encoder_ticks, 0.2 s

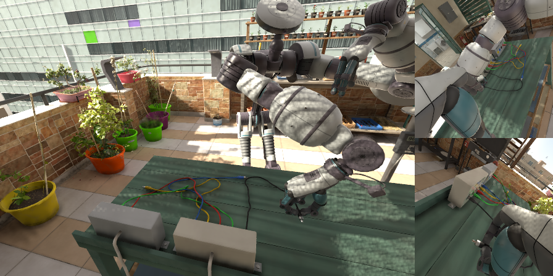R joints 122 16 -121 64 -88 100 -29, 847 -178 70, 0 0 -100, -29 -96 0, 0, tips 24 45 132, 27 70 135, 8 56 79. L joints 101 42 -44 121 87 -92 18, 588 73 392, -1 1 -100, -58 82 1, 119, tips 22 14 152, 30 -130 154, 6 -130 154. Torso joints 466. Base. Camera 1233 -474 568, -88 6 -47, 9 100 -4
3435,2228,666,2777,1050,3183,1722,0,24,45,132,27,70,135,8,56,79,3196,2527,1547,3421,3041,998,2257,119,22,14,152,30,-130,154,6,-130,154,466,0,0,2048

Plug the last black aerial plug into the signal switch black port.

3495,2254,661,2817,1075,3220,1719,0,28,68,119,32,48,120,8,56,79,3197,2526,1546,3420,3040,997,2257,119,22,14,152,30,-130,154,6,-130,154,465,0,0,2048
